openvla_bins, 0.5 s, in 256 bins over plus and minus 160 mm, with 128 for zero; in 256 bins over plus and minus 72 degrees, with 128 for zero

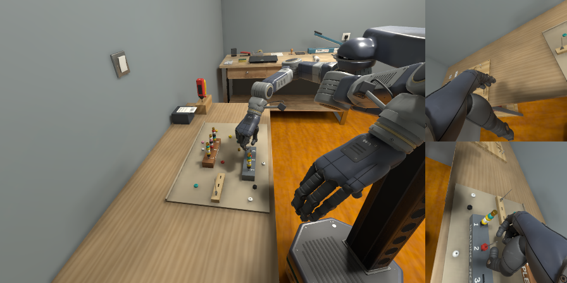R 154 27 852, 10 84 53, -66 45 -60, 12, tips 17 27 106, 17 66 108, 7 43 74, -9 41 66, -22 39 59. L 214 106 381, 8 83 55, 98 -15 8, 96, tips 15 12 123, 21 -106 124, 4 -106 125, -13 -107 122, -28 -104 102. Base. Camera 1402, -8 -83 -55

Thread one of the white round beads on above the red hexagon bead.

150 129 124 134 99 123 32 128 128 128 128 128 128 128 128 128 128 128 128 128 128 128 128 128 128 128 128 128 255 128 128 128 128 128 128 128 128 128 128 128 128 128 128 128 128 128 128
